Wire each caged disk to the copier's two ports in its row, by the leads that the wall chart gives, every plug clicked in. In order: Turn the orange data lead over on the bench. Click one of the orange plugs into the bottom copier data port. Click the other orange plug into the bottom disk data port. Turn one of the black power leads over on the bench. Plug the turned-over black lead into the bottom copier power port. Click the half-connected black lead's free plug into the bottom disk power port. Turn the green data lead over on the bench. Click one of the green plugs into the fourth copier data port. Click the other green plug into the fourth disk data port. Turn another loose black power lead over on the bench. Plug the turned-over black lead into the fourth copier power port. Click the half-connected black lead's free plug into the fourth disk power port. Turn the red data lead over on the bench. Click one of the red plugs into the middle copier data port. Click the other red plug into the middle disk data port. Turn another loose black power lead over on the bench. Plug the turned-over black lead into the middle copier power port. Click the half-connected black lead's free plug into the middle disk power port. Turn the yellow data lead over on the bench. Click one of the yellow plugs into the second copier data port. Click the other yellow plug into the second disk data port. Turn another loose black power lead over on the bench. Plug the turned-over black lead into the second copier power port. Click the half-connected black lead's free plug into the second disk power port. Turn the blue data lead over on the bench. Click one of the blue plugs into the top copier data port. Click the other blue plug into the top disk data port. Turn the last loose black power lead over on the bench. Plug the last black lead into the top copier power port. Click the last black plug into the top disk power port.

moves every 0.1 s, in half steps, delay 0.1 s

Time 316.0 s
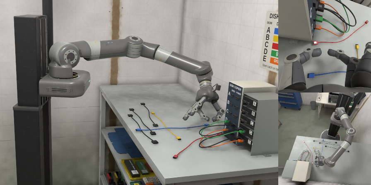C515 R594638648515572432409482462017t500479658i530625657m500519660r470625657e491565725

R521516478477472490500
R521516478484480492500
R517512482491486493500
R512506487494494496500
R505502491497498497500
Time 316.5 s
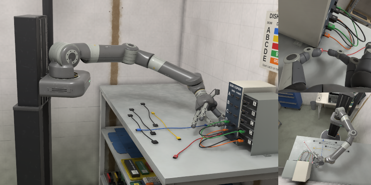C515 R600641643534558426418480446017t500479658i530625657m500519660r470625657e488573729

hold
hold
hold
hold
hold
hold
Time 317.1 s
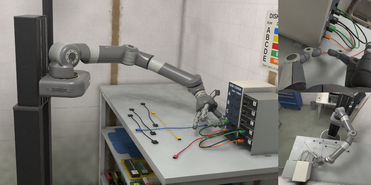C515 R600642643535557426418480446017t500479658i530625657m500519660r470625657e488574729

hold
R500504494
R497510486
R494514481
R495514478
R497514482
R497516488
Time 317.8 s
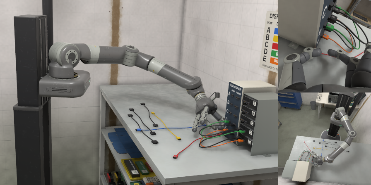C515 R600645638535557426418480446017t500479658i530625657m500519660r470625657e489575727

R500516494
R500514496
R500510496
R500508496
R499506496t500499501
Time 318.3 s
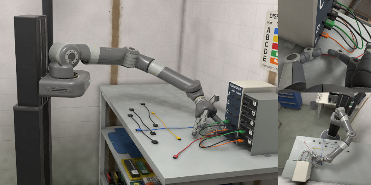C515 R599648637535557426418480446016t500479657i530625657m500519660r470625657e489577727

R494506496
R488504498
R480506499
R475506503t500499501
R473506509
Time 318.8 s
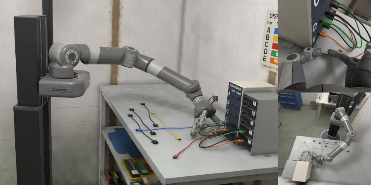C515 R596648637535557426418481446017t500479658i530625657m500519660r470625657e488576730

R471506509
R472502516
R472498522
R474498526t500501500
R474500528
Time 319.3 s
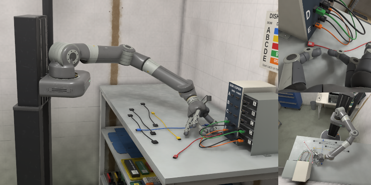C515 R589648641535557426418480446018t500478658i530625657m500519660r470625657e482575736

R476500531
R478500537
R480500536
R482500535
R481500533
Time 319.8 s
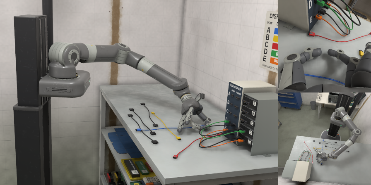C515 R583649650535557426418480446017t500479658i530625657m500519660r470625657e476575742

R484500526
R492498516
R497492508
R499482503
R507474506
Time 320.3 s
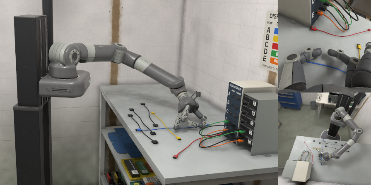C515 R580647656535557426418480446017t500479658i530625657m500519660r470625657e471573746

R516470513
R519474516
R517480515
R510490509
hold
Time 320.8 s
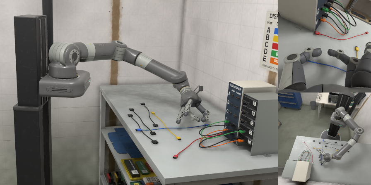C515 R583641659535557426418480446017t500479658i530625657m500519660r470625657e472571745

hold
R500498500
hold
hold
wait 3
R509502490503500501500
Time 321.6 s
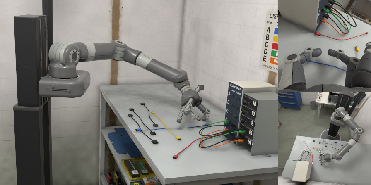C515 R584640660535557426418480446017t500479658i530625657m500519660r470625657e472571745

R517504478
R528508463505500502500
R536510455507502501500
R539508452507502501500
R537508453507500501500
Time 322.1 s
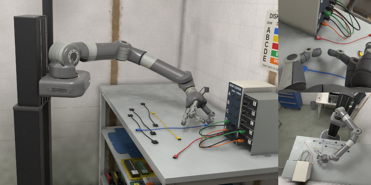C515 R591642651533561428417481447017t500479658i530625657m500519660r470625657e482570736

R533508454507500501500
R530510456
R522510463504500500500
R513512473
R507512480
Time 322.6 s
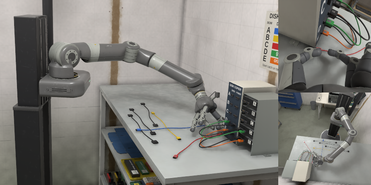C515 R599645640531565430417482447017t500479658i530625657m500519660r470625657e491569725

R504514488
R501514491
R501512493
R501510493t500499500
R500510494
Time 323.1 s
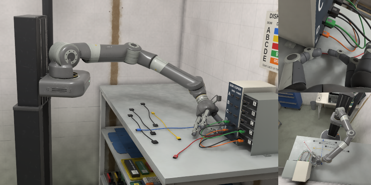C515 R600648638532565431418483446016t500480657i530625657m500519660r470625657e492571724

R497510493
R493510494t500497502
R489510494
R485510495t500497503
R486510497
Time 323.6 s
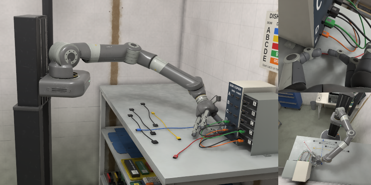C515 R599648637533565431418484446017t500479656i530625657m500519660r470625657e492570725

R488510498t500498503
R491512499
R493512499499500503500
R496512500t500499502
hold
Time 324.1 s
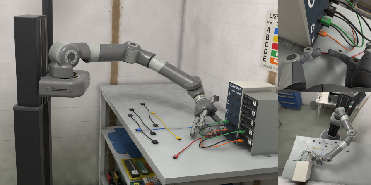C515 R597648637533564431418484446017t500479658i530625657m500519660r470625657e491570725

hold
Rt500499502
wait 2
R496506500
R494498502
R492484512
R489468522501498502500
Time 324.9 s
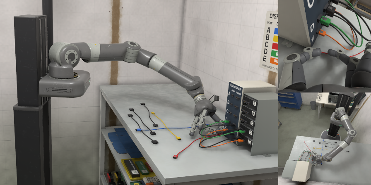C515 R596647638532565431418483446018t500478659i530625657m500519660r470625657e490568727

R485458528506494504500t500501499
R482460531514488507500
R480466532523480514500e493384483
R482472529530472520500t500501499e502372456
R486476523533470523500e509372427
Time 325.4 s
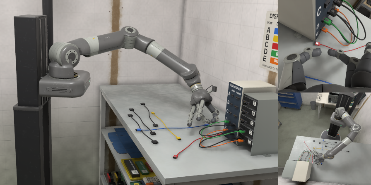C515 R592638646534575444427484434018t500478659i530625657m500519660r470625657e488550727

R487480520533468523500e512382407
R487480522534464525500
R483476528533460528500
R481472533528454527500
R477472539521448524500
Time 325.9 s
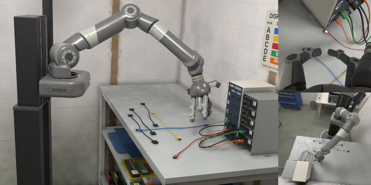C515 R588632654527594480457493410017t500479658i530625657m500519660r470625657e489521704

R475474545515444520500
R469476547510440515500
R468482543507438512500
R466492538505438513500
R470510527505440513500
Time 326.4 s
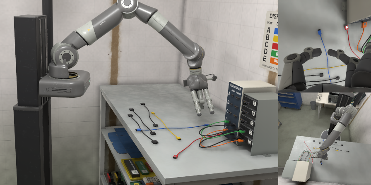C515 R578626668516599503519500402017t500479658i530625657m500519660r470625657e486507688

R479526513506440510500
R488536498506440510500
R497542488507442512500
R504544483507448512500
R508544482505456513500
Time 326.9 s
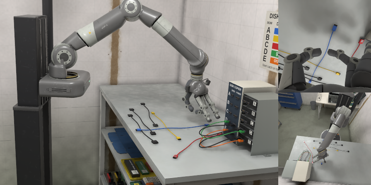C515 R576636668501599513568509427017t500479658i530625657m500519660r470625657e493514676

R508536484502466510500
R506526489500476506500
R504514494500488504500
hold
R500500500500500500500
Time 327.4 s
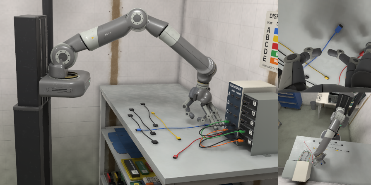C515 R577642665492599513580514442017t500479658i530625657m500519660r470625657e499523672

hold
hold
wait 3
R505502496
R509504494
R513504490
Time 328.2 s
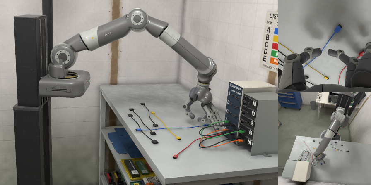C515 R578642665492599513580514442017t500479658i530625657m500519660r470625657e499524672

R518504486
R520506485
R520510485
R515510490
R508512493
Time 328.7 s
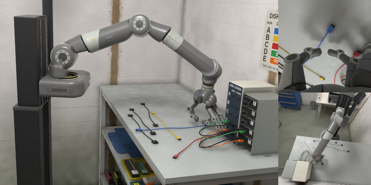C515 R583644661492599513580514442017t500479658i530625657m500519660r470625657e502530669

R505512496
R504514499
R502512499
R500508500
R500502504
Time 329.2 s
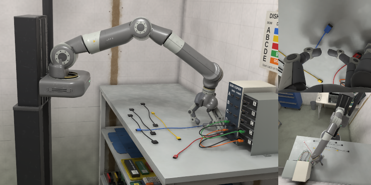C515 R584647661492599513580514442017t500479658i530625657m500519660r470625657e503533669

R499500509500502500500
R500500515500506500500
R497500520500508500500
R497498525500508500500
R499498524500510500500
